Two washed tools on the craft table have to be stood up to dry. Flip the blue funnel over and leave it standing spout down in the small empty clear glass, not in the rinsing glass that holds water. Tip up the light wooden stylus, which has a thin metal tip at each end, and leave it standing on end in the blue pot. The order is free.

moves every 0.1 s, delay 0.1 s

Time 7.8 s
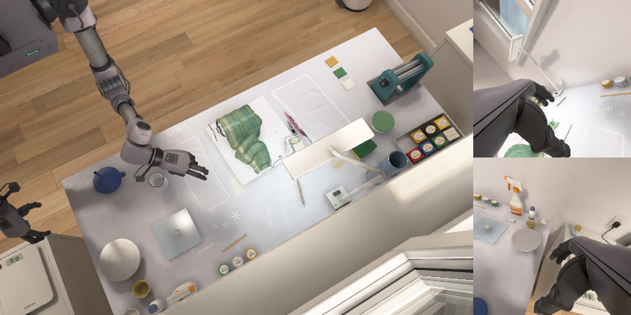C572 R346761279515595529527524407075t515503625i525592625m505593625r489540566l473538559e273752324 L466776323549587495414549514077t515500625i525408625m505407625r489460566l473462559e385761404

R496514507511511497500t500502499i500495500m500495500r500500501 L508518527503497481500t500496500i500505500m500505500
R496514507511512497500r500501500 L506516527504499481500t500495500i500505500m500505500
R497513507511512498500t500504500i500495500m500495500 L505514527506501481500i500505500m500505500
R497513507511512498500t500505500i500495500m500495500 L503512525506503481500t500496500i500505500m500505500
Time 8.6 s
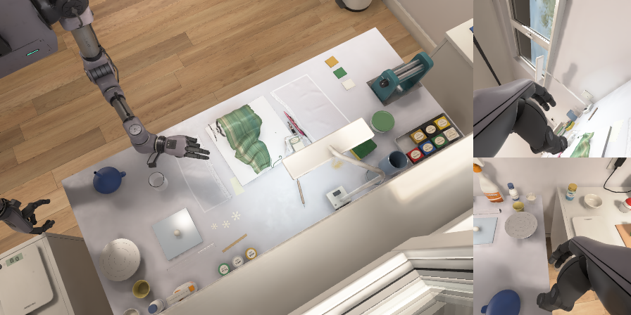C572 R344772287537578550496556417054t516512624i523580625m505581625r489540566l473538559e268753328 L470786345587549498454583532054t515490624i523421625m505420625r489460566l473462559e372763421

R498511508511511499500t499504500m500495500 L497505518508510486500t500496500i500505500m500505500
R498511508511511499500t500502500i500499500m500499500 L496504516508511487500t500496500m500504500
R498510509512512499500t500509499i500495499m500496499r500500498l500500499 L495503514509512488500t500496500
R498510509512512500500t500501500i500499500m500499500r500499500l500499500 L494503513510513489500t500496500
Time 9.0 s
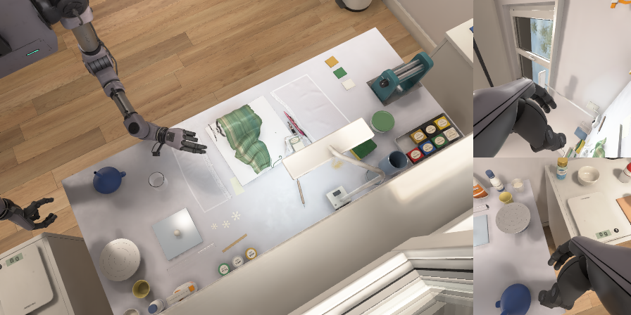C572 R344775290546570555484567428046t515516624i523577625m505578625r489540566l473538559e266753330 L468787350593535489474584547045t515485624i523424625m505424625r489460566l473462559e370762430

R498509509512512500500i500501500 L494502512509513489500i500502500m500502500
R499509509512512500500t500498500i500502500r500500501 L494501511509513489500t499500500i500501500m500501500
R498509509511511500500i500501500 L492500508509513490500t500499500i500499500
R499509509511511500500 L492499507509514491500t500499500i500499500m500499500
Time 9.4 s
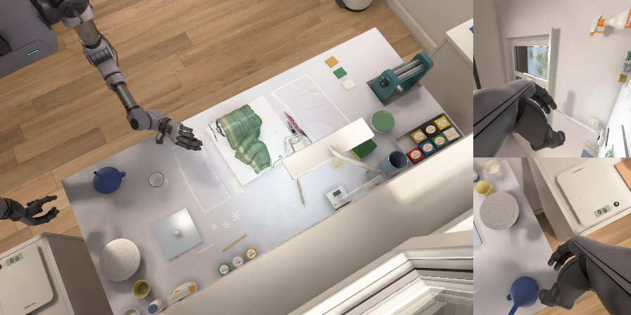C572 R344779295557559558472580447045t515517624i523577625m505577625r489540566l473537559e265754332 L465787355594522473500578563042t515483624i523425625m505426625r489460566l473462559e370761439

R499508509512512500500 L491499506510515491500
R499507509512511501500 L491498504510514492500
R499507509512511501500 L490497502509514492500
R500507510512511501500 L490496501508515492500
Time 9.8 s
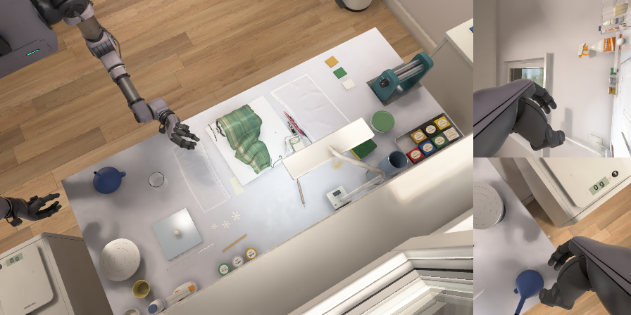C572 R344782298565550557464586465045t515517624i523577625m505577625r489540566l473537559e264754334 L461786355589517458520568571042t515482624i523425625m505425625r489460566l473462559e373760447

R500507510512511501500 L489495501509515492500
R500506508510509501500 L490495500508513493500
R500503504505505501500 L494498499504507496500
hold
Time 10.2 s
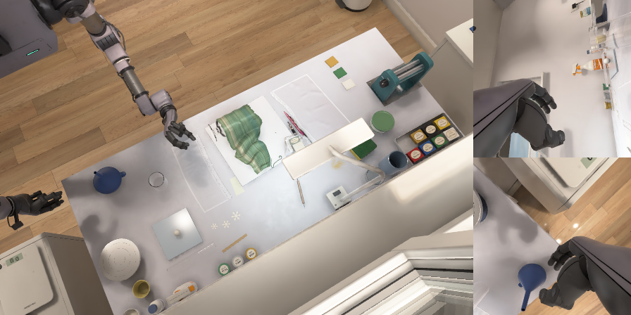C572 R344784301572544554459589482045t515517624i523577625m505577625r489540566l473537559e263755336 L457784355582514445538557572042t515482624i523425625m505425625r489460566l473462559e376758453

L500499499499501500500
hold
hold
hold
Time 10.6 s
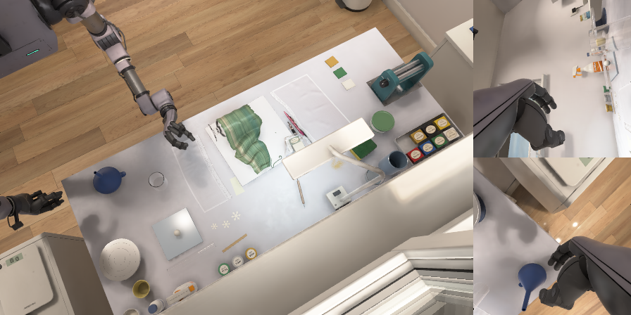C572 R344784301571544554459589481045t515517624i523577625m505577625r489540566l473537559e263755336 L457784355582514445539558572042t515482624i523425625m505425625r489460566l473462559e377758453

R499502504505505500500 L495498499503506497500
R499505508510509501500 L489495498507512493500
R500506511513511501500 L485494498508515492500
R501506510513511501500 L484493496508516493500
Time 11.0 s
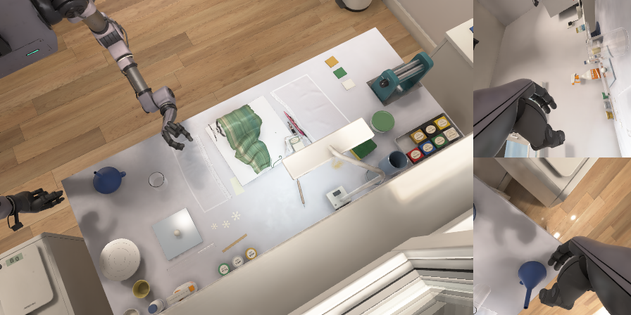C572 R344785304577538551457590497045t515517624i523577625m505577625r489540566l473537559e262755338 L452782354575513435553549570042t515482624i523425625m505425625r489460566l473462559e380757457

R501505509512510502500 L483493495508516492500
R501505509512510502500 L483492495507517492500
R501505509513510502500 L483492495507517492500
R501505509513511502500 L482491495507517492500
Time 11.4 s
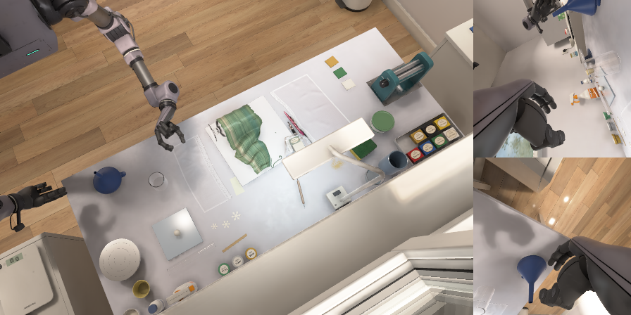C572 R345787308583532546456587520045t515517624i523577625m505577625r489540566l473537559e262756341 L444779351559513420573534560042t515482624i523425625m505425625r489460566l473462559e387754462

R502504510513510502500 L481491495507516492500
R502504510513510502500 L481492496507517492500
R502503509513510503500 L482491497506517491500
R501503509513509503500 L483491497506516491500
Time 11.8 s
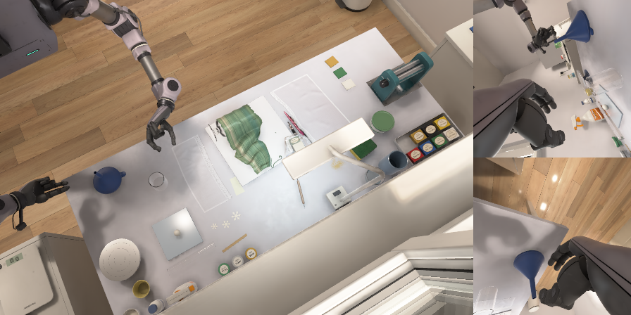C572 R346789312589526537458578546045t515517624i523577625m505577625r489540566l473537559e263757344 L435775349539516409590517541042t515482624i523425625m505425625r489460566l473462559e395752465

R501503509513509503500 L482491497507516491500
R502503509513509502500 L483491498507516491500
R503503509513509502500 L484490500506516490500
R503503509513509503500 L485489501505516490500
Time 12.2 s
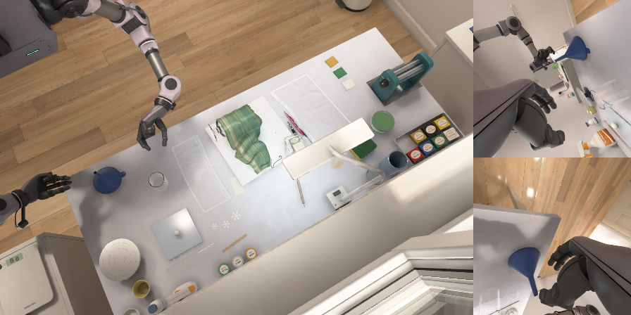C572 R347790315592524530462567563045t515517624i523577625m505577625r489540566l473537559e263758347 L428772348522521405597502523042t515482624i523425625m505425625r489460566l473462559e404749467

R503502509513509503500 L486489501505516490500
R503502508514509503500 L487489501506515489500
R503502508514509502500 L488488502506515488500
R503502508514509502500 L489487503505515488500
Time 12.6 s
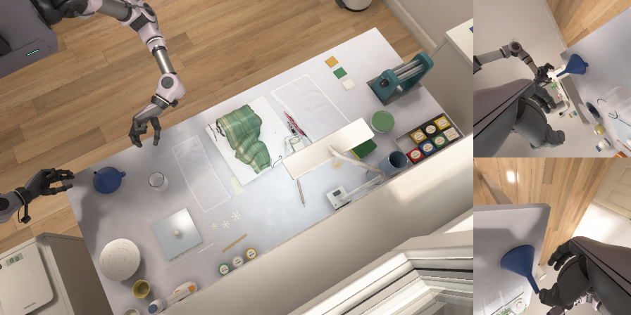C572 R348791318595523522469551580045t515517624i523577625m505577625r489540566l473537559e264759351 L421768348505526404599485501042t515482624i523425625m505425625r489460566l473462559e414746466

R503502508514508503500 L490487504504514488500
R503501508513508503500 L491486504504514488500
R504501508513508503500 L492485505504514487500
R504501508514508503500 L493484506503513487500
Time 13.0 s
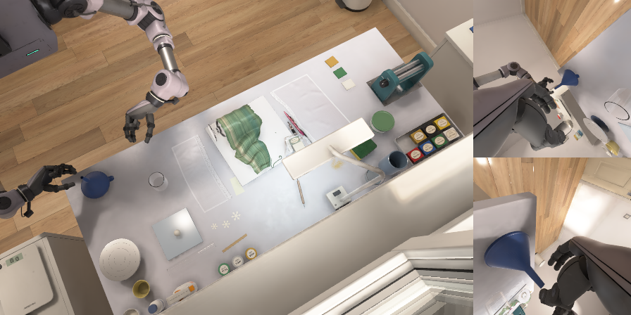C572 R349791322596523515478532592045t515517624i523577625m505577625r489540566l473537559e265760355 L416762350491533406592467479042t515482624i523425625m505425625r489460566l473462559e422742464

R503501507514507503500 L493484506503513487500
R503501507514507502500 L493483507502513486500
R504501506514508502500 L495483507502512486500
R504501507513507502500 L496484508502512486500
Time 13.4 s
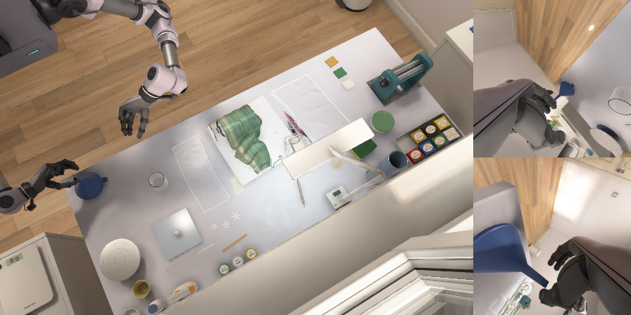C572 R351792324596525509488511599045t515517624i523577625m505577625r489540566l473537559e266760358 L413755353481539410578450462042t515482624i523425625m505425625r489460566l473462559e430738461

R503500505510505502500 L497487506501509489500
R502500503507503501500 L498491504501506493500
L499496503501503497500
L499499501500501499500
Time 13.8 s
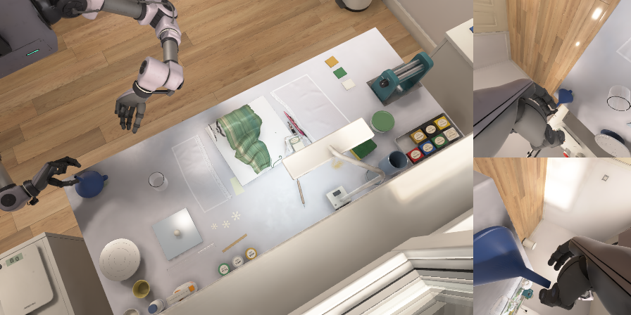C572 R352792326596526507493500600045t515517624i523577625m505577625r489540566l473537559e267761360 L412751356477543413567442454042t515482624i523425625m505425625r489460566l473462559e434736459

hold
hold
R491500499500502500500
R482501498500504500500
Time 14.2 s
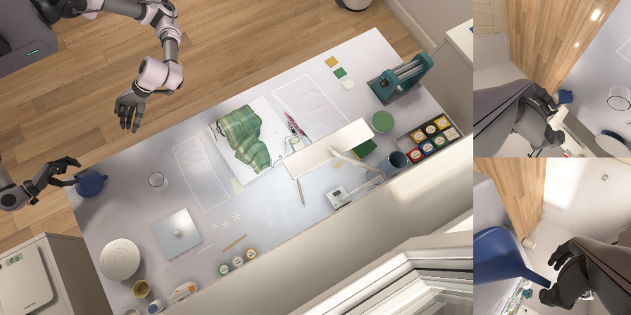C572 R351792326597526506494500600045t515517624i523577625m505577625r489540566l473537559e265760361 L412751356477543413567442454042t515482624i523425625m505425625r489460566l473462559e434736459

R470501497500506501500
R464499496500508501500 L500500500
R468498496500507500500
R477498497500505500500
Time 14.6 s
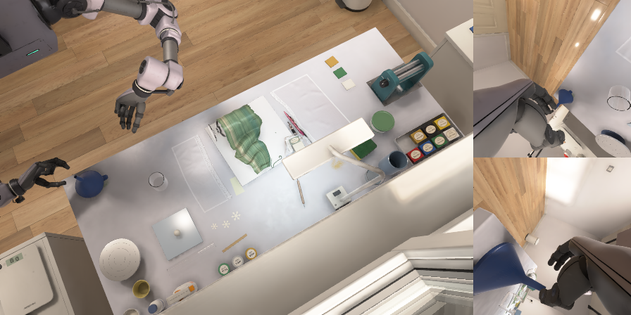C572 R337792324596527497504500600045t515517624i523577625m505577625r489540566l473537559e251755362 L412751356477543413568442454042t515482624i523425625m505425625r489460566l473462559e434736459

R489499498
hold
hold
hold
R505504500
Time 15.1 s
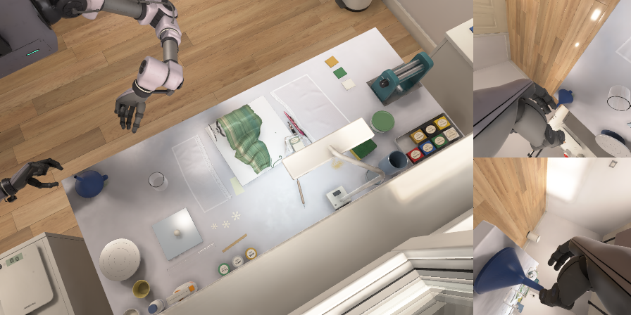C572 R334792323596527494506500600045t515517624i523577625m505577625r489540566l473537559e247753363 L412751356477543413567442454042t515482624i523425625m505425625r489460566l473462559e434736459

R512508500500501500500t500505500i500498500m500498500r500500499l500501499
R523511499500501499500t500501500i500499500m500499500r500499500l500501500
R529513499t500504500i500496500m500495500r500500501
R528511498t500503500i500495500m500495500r500500501
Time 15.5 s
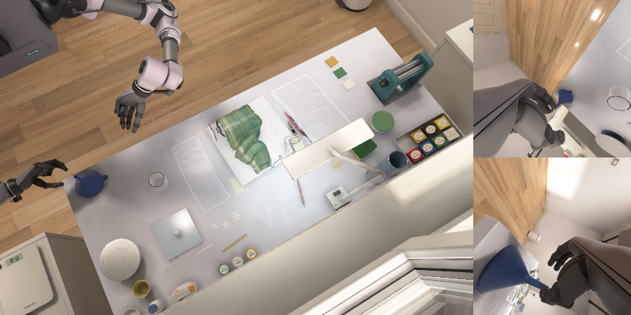C572 R343796323596526494507500600041t515519624i523576625m505575625r489540566l473538559e257757363 L412751356477543413567442454042t515482624i523425625m505425625r489460566l473462559e434736459

R523507498m500495500
R515504499t500503500i500496500m500497500
R510503500i500499500r500500499
R505501500t500509499i500496500m500496499r500500498l500500498
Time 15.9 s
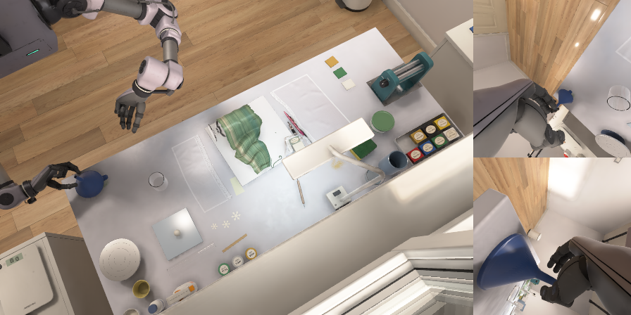C572 R350798322596526494507500600033t515523624i523571625m505570625r489540566l473538559e264760363 L412751356477543413567442454042t515482624i523425625m505425625r489460566l473462559e434736459

Rt500501500i500499500m500499500r500500499l500499500
Rt500502500i500498500m500498500
Rt500498501i500499500r500500501l500500501
Rt500502500i500495500m500496500
Rt500503500m500495500
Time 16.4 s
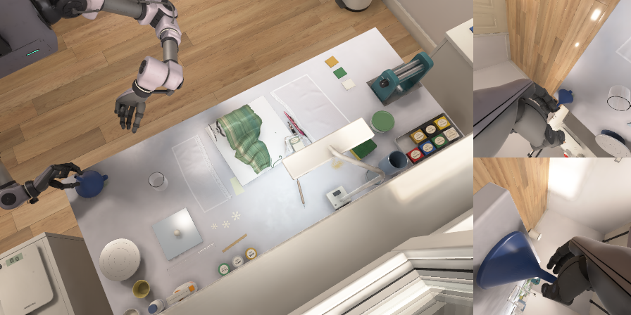C572 R351798322596526494507500600027t515526624i522568625m505567625r489540566l473537559e264760363 L412751356477543413567442454042t515482624i523425625m505425625r489460566l473462559e434736459

Rt500504500i500495500
Rt500503500i500495500m500495500
Rt500503500i500495500m500495500
Rt500503500i500495500m500495500
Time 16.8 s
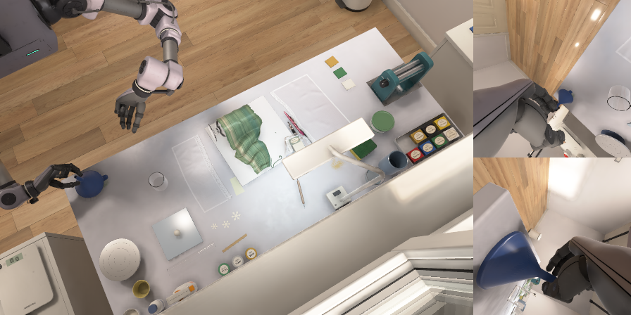C572 R351798322596526494507500600017t515530624i522561625m505561625r489540566l473538559e264760363 L412751356477543413567442454042t515482624i523425625m505425625r489460566l473462559e434736459

Rt500499500i499495500m500495500
Rt500504499i500498499m500498499
Rt501513496i500495498m500496497r500500498l500500498
Rt502522493i499493497m500493496r500500497
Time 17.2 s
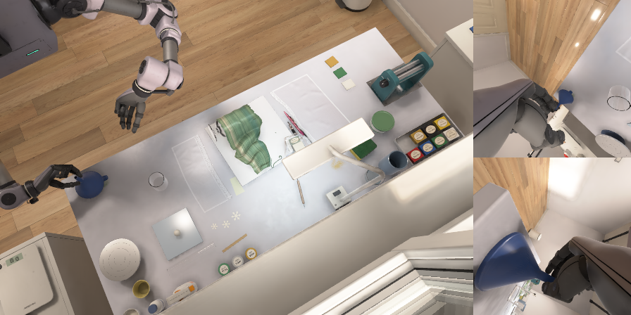C572 R351798322596526494507500600014t515529624i521558625m505558625r489540566l473538559e264760363 L412751356477543413567442454042t515482624i523425625m505425625r489460566l473462559e434736459

Rt502521493i499491497m500492496l500500497
Rt502520493i499490496m500490496r500500497
Rr500500497l500500498
R500499500l500500498
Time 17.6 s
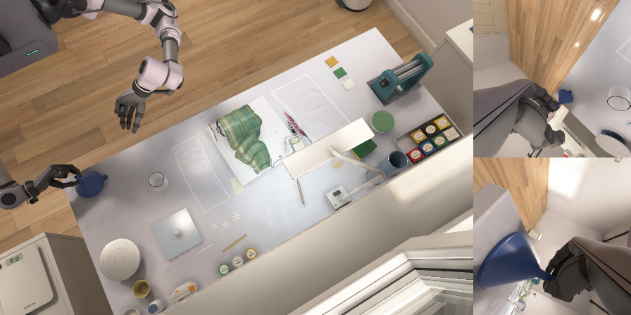C572 R351798322596526494507500600011t515532624i521559625m505558625r489540562l473538556e264760363 L412751356477543413567442454042t515482624i523425625m505425625r489460566l473462559e434736459

R500495500r500500497l500500498
R500489499
R500482499r500501497l500501498
R500477500
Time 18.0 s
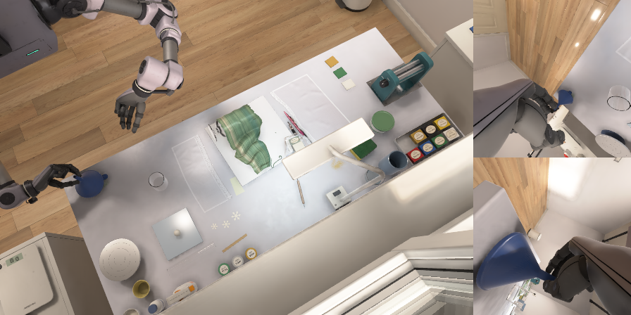C572 R351794322596526494507500600011t515532624i521558625m505558625r489540558l473538554e263760363 L412751356477543413567442454042t515482624i523425625m505425625r489460566l473462559e434736459

R500480501
R499485501t503520493m500490495r500501499l500501498
hold
R500497500
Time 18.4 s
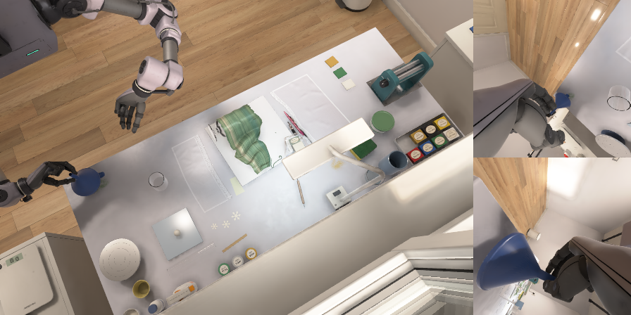C572 R351787322596526494507500600011t515532624i521559625m505558625r488541557l472539552e260759363 L412751356477543413567442454042t515482624i523425625m505425625r489460566l473462559e434736459

Rr500501499l500501499
hold
R501500500
R504499499503501501500
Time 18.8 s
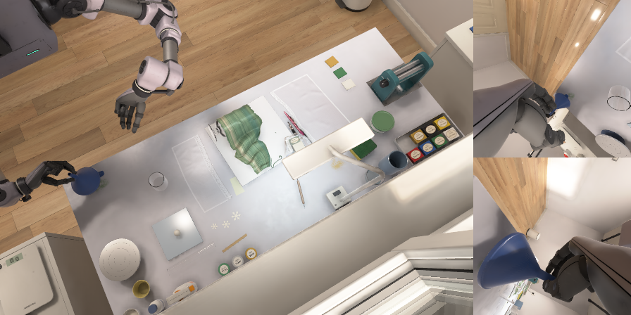C572 R351787322596526494507500600011t515532624i521559625m505558625r488543556l472540550e261759363 L412751356477543413567442454042t515482624i523425625m505425625r489460566l473462559e434736459

R508498498506502503500
R514497496510503505500
R519495495514504507500
R522494494517504508500
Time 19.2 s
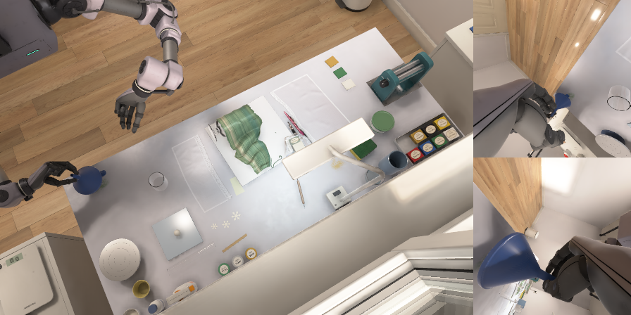C572 R356786321594534494511486598011t515532624i521559625m505558625r488543556l472540550e266761362 L412751356477543413568442454042t515482624i523425625m505425625r489460566l473462559e434736459

R522494494517504508500
R522493494516504508500
R522493495516504508500
R522493495517505508500
